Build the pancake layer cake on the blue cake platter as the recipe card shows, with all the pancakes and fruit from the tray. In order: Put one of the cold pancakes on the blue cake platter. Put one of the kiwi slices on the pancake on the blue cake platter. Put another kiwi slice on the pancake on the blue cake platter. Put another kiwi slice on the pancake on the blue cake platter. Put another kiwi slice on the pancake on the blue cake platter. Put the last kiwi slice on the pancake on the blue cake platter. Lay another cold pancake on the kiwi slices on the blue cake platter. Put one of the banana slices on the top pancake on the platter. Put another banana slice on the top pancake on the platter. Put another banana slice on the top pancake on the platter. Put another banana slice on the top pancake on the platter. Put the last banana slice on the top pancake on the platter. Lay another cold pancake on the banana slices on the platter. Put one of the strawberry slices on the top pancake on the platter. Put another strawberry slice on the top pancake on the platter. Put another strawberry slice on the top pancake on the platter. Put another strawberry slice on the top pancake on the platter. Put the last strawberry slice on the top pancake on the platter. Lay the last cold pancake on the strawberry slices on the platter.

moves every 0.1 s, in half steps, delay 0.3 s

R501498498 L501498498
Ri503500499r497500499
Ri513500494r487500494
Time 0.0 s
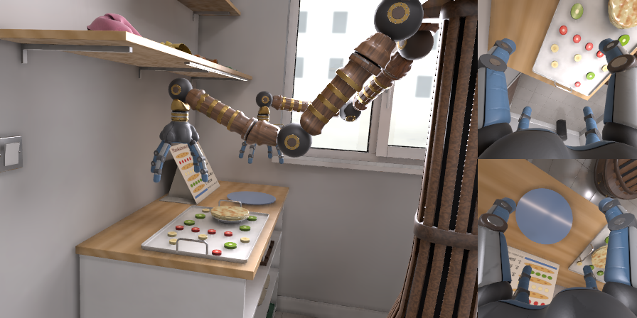C509 R531574721500600500451500413195t500390679i609500679m500609679r391500679e636510719 L452569580500600500549500587195t500610679i610500679m500390679r390500679e548533553

Ri523500489r477500489
Ri526500486r474500486
Ri522500486r478500486
Ri515500489r485500489
hold
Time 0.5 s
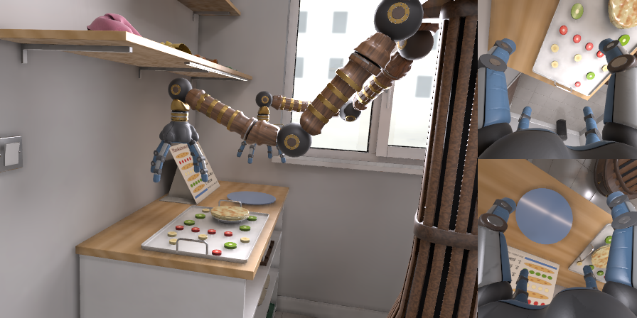C509 R531574721500600500451500413195t500390679i621500674m500609679r379500674e636510719 L452569580500600500549500587195t500610679i610500679m500390679r390500679e548533553

Ri504500496r496500496
Ri502500498r498500498
R504504498i503500497r497500497 L504504498
R504518498e494516499 L504518498e496514502
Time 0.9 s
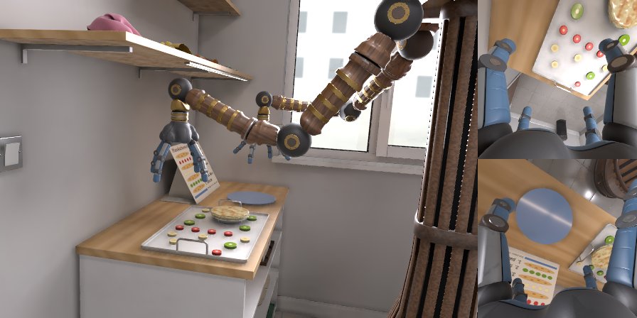C509 R531574721500600500451500413195t500390679i644500659m500609679r356500659e636510719 L452569580500600500549500587195t500610679i610500679m500390679r390500679e548533553

R501534498e492532498 L503534499e495532501
R501544498e492542498 L501546498e495540501
R500546500e492542498 L501548498e496538502
R503544499e494540499 L501544498e496538502
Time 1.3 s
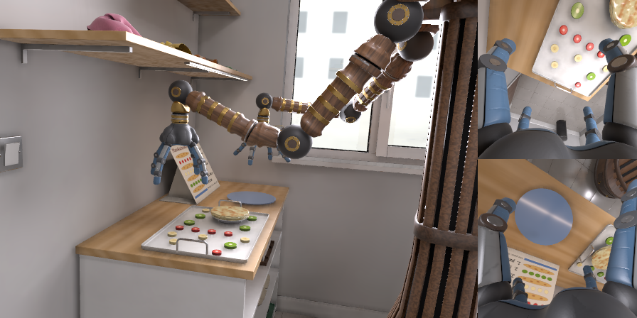C509 R531576721500600500451500413195t500390679i643500660m500609679r357500660e636512718 L452571580500600500549500587195t500610679i610500679m500390679r390500679e548534553

R504532498e493536500 L503532499e494536503
R502516497e492526502 L503516499e491526504
hold
hold
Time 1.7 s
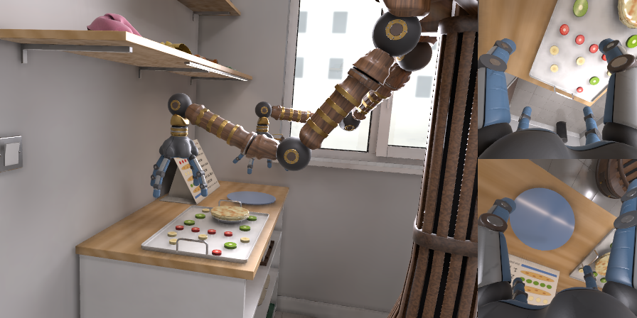C509 R531587721500600500451500413195t500390679i643500660m500609679r357500660e636521718 L452583580500600500549500587195t500610679i610500679m500390679r390500679e548544553

hold
L502500497
Rt500501500i503500497r497500497
R504498498t500506500m500494500 L507504495503498499500
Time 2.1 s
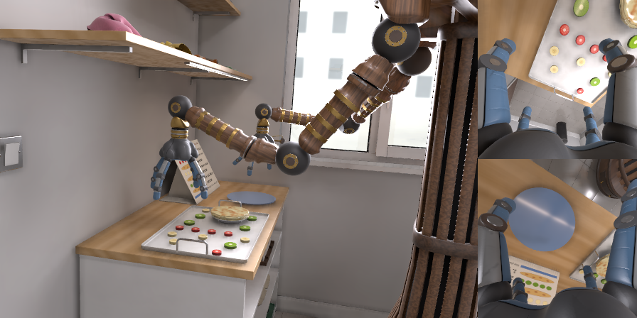C509 R531588721500600500451500413195t500390679i643500660m500609679r357500660e636525719 L452584580500600500549500587195t500610679i610500679m500390679r390500679e548547553

R507496492500502500500t500512500m500489500 L519514490509494496500
R510496487500504500500t500511500i503500497m500489500r497500497 L530526485515490495500
R512494484500504500500t500509500m500489500 L533538482518486492500
R514494480500504500500t500506500m500489500 L537544480520482489500
R513494477500506500500t500505500m500489500 L540542479524480486500
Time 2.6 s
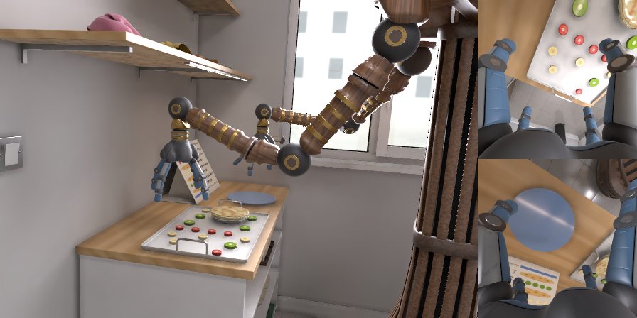C509 R532588720500600500451500413186t500397679i643500661m500603679r357500661e636525719 L454586580502600503547497588195t500610679i610500679m500390679r390500679e549549553

R515494474500508500500t500505500m500489500 L545534477527478485500
R519492471500508500500t500507500m500489500 L546522476527476485500
R521490468500508500500t500507500m500489500 L545514473526476487500
R523490465500510500500t500508500m500489500 L545512470526476487500e532518472
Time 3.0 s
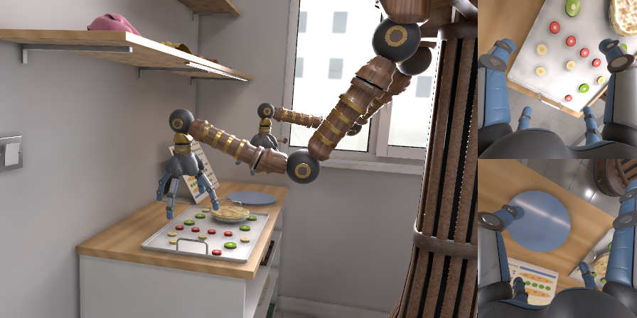C509 R534587716500600500447500415162t500407679i642500661m500589679r358500661e638527717 L462594576508598519535480592195t500610679i610500679m500390679r390500679e556554549

R526490462500510500500t500508500m500489500 L544512468524474486500e534518469
R527490458500510500500t500508500m500489500e510506499 L543512465524474486500e536518472
R529490454499512497500t500508500m500488500e511490513 L543510465524474486500
R530486455499514497500t500508500m500495500e510476527 L542510462524472486500
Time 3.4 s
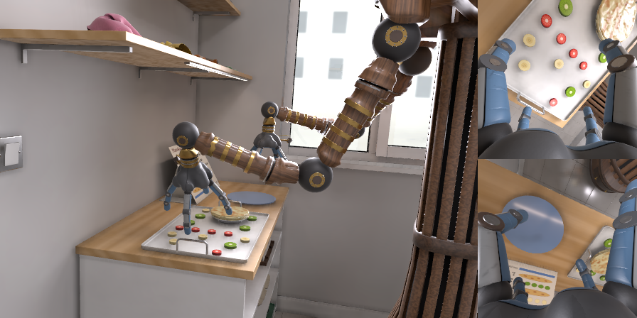C509 R538585710499600500441500419140t500416679i642500661m500576679r358500661e642531715 L472598571512591539515459590195t500610679i610500679m500390679r390500679e565559543

R531486451498514499500t500508500m500495500e510470531 L545516461525472484500
R532486447498516499500t500510500m500496500e512466532 L548520461528472484500m494498500
R537484443498516499500t500511500e507462532 L542508455526470487500m498500500
R539484439498516499500t500504499i503500497m500492498r497500497e504460532 L542504450523470488500m499500500
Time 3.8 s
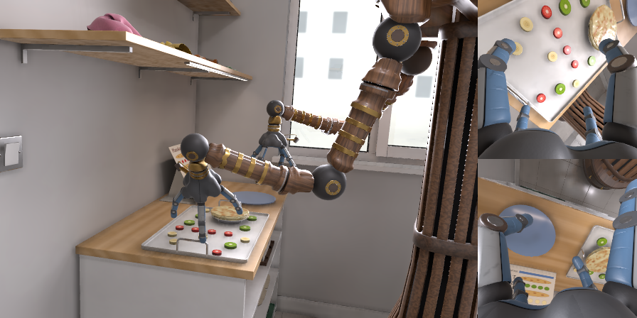C509 R544583700500600501434500425118t500426679i642500661m500564679r358500661e645530717 L480599564510583555493445583195t500610679i610500679m507391679r390500679e574563538

R541482436498518499500t500511497i500500499m500480495r500500499e503474523 L541502448523470488500
R542482434498518499500t500502500i504500496m500498500r496500496e499476518 L541502445522472490500
R541484436498518499500t500501501i503500497m500506502r497500497e498480512 L542502443522472490500
R540484438498518499500i503500497m500511502r497500497e492474514 L541502440519472490500
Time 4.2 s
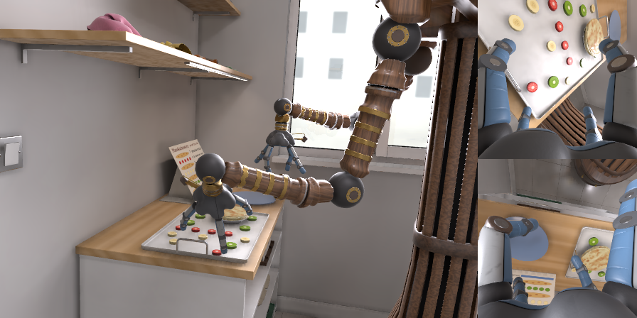C509 R550581690500600501426500432103t500437679i642500661m500560679r358500661e649523724 L488601556505572569472434570195t500610679i610500679m500390679r390500679e586566532

R539484439498516499500e489478512 L543502437519470490500
R537484443498516499500e482472515 L545500434519470490500
R536486445498516499500i505500496m500501500r495500496e482478511 L544498431518472492500
R532486449498514499500i506500495r494500495e482486503 L545498429518472492500
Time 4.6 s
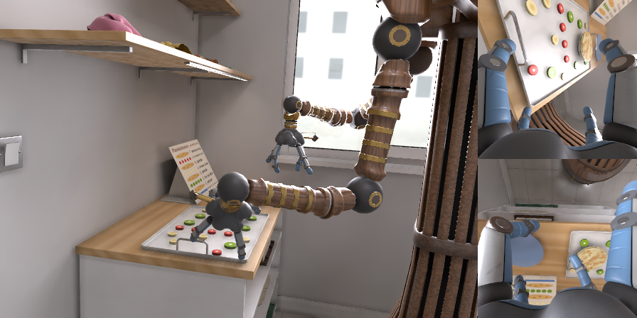C509 R560577674499600501417500445098t500440679i639500664m500557679r361500664e649519727 L497601543492559581451427548195t500610679i610500679m500390679r390500679e598568527

R530488452498512499500e478480506 L546498427517472494500
R529488457498512499500i505500496r495500496e480478507 L547496426517472494500
R528490459498512499500i505500496r495500496e480484502 L549494422517472494500
R526490462500510500500i505500496r495500496e475478504 L553494420517472494500
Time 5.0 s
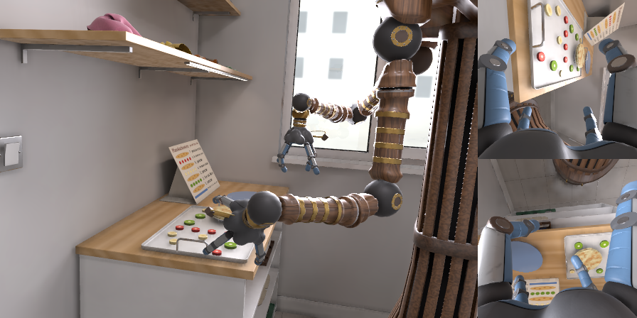C509 R567574662499600500411500455100t500440679i639500664m500559679r361500664e646514729 L506601528477548585438426525195t500610679i610500679m500390679r390500679e611569523

R524490466500508500500i504500496r496500496e476482502 L553492420516472496500
R521492468498508499500e482498495 L556492419515472497500
R519492471498508499500i503500497r497500497e485502494 L556490419515474497500
R517492475500508500500i503500497r497500497e483494497 L557490420515474497500
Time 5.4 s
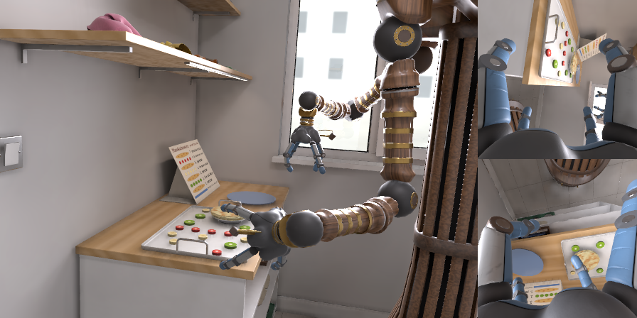C509 R573572653499600501407500464100t500440679i643500660m500559679r357500660e641510731 L516599511461539583431427501195t500610679i610500679m500390679r390500679e620568522

R515494478500506500500e481486501 L553490427513476498500
R513496482498504499500e482482503 L547492437512480500500e524496491
R511496485498504499500i503500497r497500497e486486501 L537492452509486500500e532494481
R510496487 L529492466506490501500e532492481
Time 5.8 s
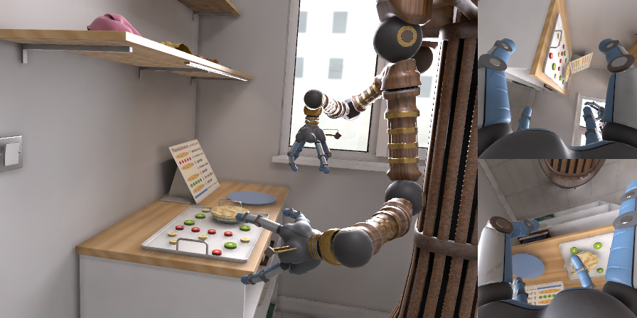C509 R577570647499600501405500470100t500440679i642500661m500559679r358500661e638509730 L527597493445530578432430478195t500610679i610500679m500390679r390500679e625568523

R507498492500502500500i503500497r497500497 L519494479e523494488
R504498498i503500497r497500497 L508498491500496500500
Ri503500497r497500497
Ri503500497r494500495 L502498501500500500500
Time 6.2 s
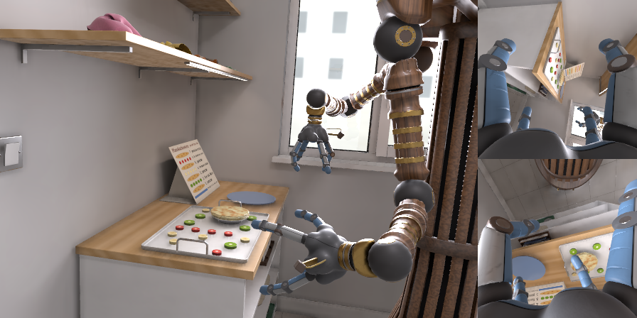C509 R579569643500600500404500472100t500440679i641500662m500559679r359500662e635506730 L535595482436526573434432467195t500610679i610500679m500390679r390500679e631567520

Ri503500497 L503498499
Ri503500497r493500493
Rr497500497
Ri505500496r498500498
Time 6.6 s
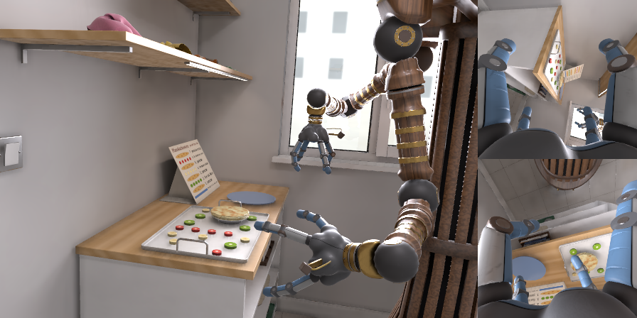C509 R579569643500600500404500473100t500440679i639500664m500559679r360500663e634507730 L536595480435525571435433465195t500610679i610500679m500390679r390500679e633566520

Ri506500495r496500496
R505498499
Ri505500496 L503498499
Ri505500496
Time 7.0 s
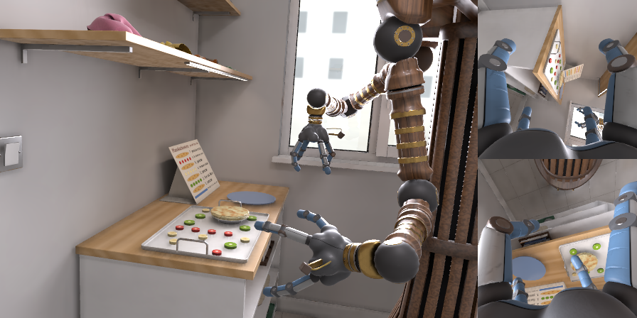C509 R579569643500600500404500473100t500440679i637500665m500559679r357500660e634507730 L536595480435525572435432465195t500610679i610500679m500390679r390500679e633566520

Ri505500496
Ri503500497
B501500502
B508500511
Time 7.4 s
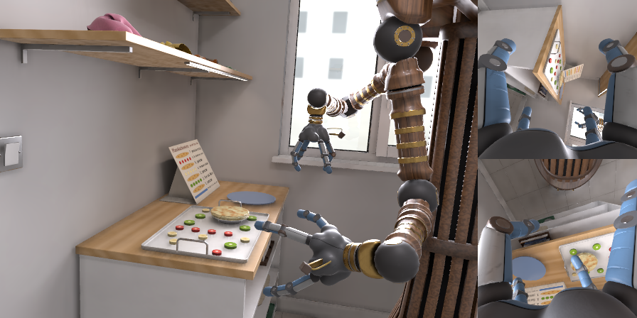C509 R579569643500600500404500473100t500440679i643500661m500559679r357500660e634507730 L536595480435525572435432465195t500610679i610500679m500390679r390500679e633566520

B520500526
B533500543
L494502503 B543500555
B547500561
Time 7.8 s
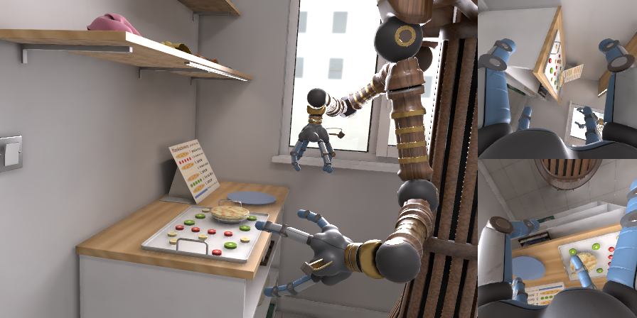C509 R578569642500600500404500472100t500440679i645500658m500559679r357500660e632507731 L537595479434525571436432464195t500610679i610500679m500390679r390500679e632566520

B547500561
B542501555
B533501544
B520500528
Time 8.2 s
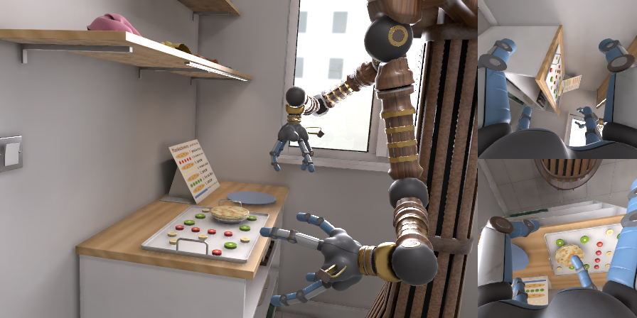C509 R553569637500600500410500457100t500440679i646500658m500559679r357500660e593507733 L537595470424525560442432455195t500610679i610500679m500390679r390500679e626566525

B507500512
hold
hold
hold
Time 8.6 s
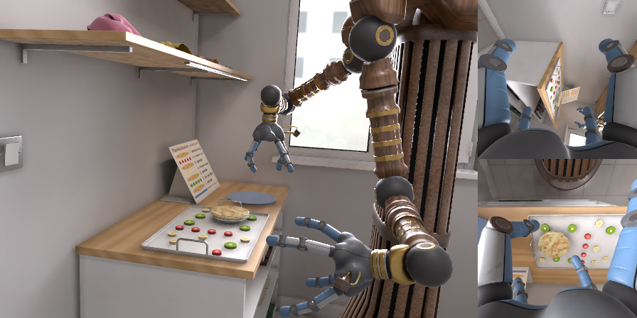C509 R531569629500600500416500446100t500440679i646500658m500559679r357500660e558507729 L538595461417526549448433447195t500610679i610500679m500390679r390500679e620566528

hold
hold
hold
R504498500
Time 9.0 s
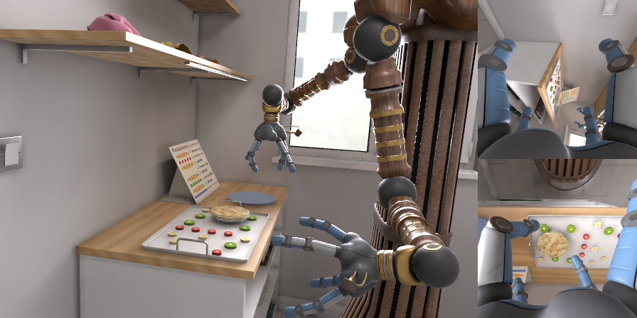C509 R533569629500600500416500445100t500440679i646500658m500559679r357500660e558507729 L541595461416525549449432447195t500610679i610500679m500390679r390500679e620566528

hold
hold
R502514501
R500534500
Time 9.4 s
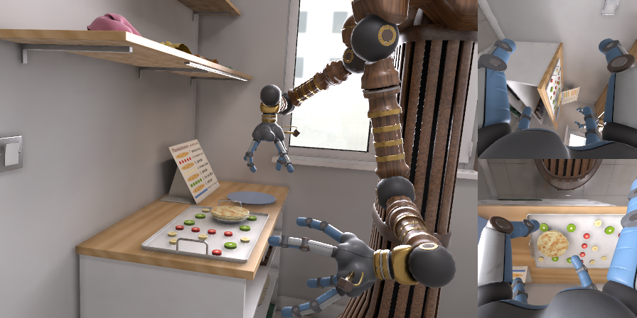C509 R532569629500600500416500445100t500440679i646500658m500559679r357500660e558507729 L539595461416525549449433447195t500610679i610500679m500390679r390500679e620566528

R500552500
R502566501
R504578500
R503582502
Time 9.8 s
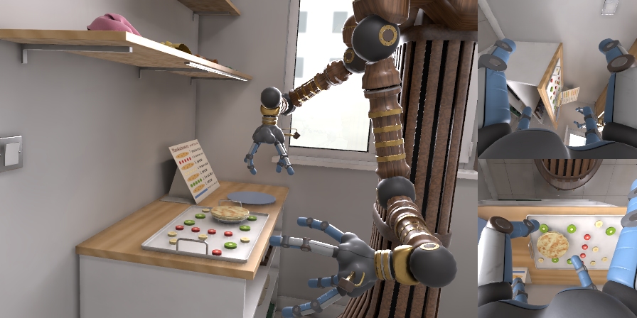C509 R532573629500600500416500445100t500440679i646500658m500559679r357500660e559508729 L539595461416525549449432447195t500610679i610500679m500390679r390500679e620566528

R502576501e515522495
R502564501e510516494
R503546499
R503530499
